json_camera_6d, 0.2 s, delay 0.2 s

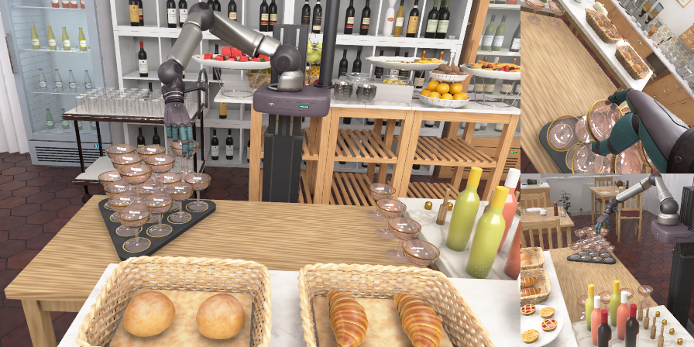R -235 -81 1188, -3 92 39, 35 38 -86, 76, tips 15 2 125, 23 95 126, 6 92 125, -10 42 56, -22 42 51. Base. Camera 639, 4 -92 -39
{"arm": {"position": [-0.235, -0.081, 1.188], "rotation": [0.936, -0.108, 0.336, 0.351, 0.376, -0.858], "gripper": 0.076, "thumb": [0.015, 0.002, 0.125], "index": [0.023, 0.095, 0.126], "middle": [0.006, 0.092, 0.125], "ring": [-0.010, 0.042, 0.056], "little": [-0.022, 0.042, 0.051]}, "base": [0.000, 0.000, 0.000]}

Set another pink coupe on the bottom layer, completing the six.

{"arm": {"position": [-0.249, -0.084, 1.196], "rotation": [0.937, -0.106, 0.332, 0.346, 0.380, -0.858], "gripper": 0.062, "thumb": [0.015, 0.020, 0.125], "index": [0.023, 0.087, 0.127], "middle": [0.006, 0.080, 0.124], "ring": [-0.010, 0.042, 0.056], "little": [-0.022, 0.042, 0.051]}, "base": [0.000, 0.000, 0.000]}
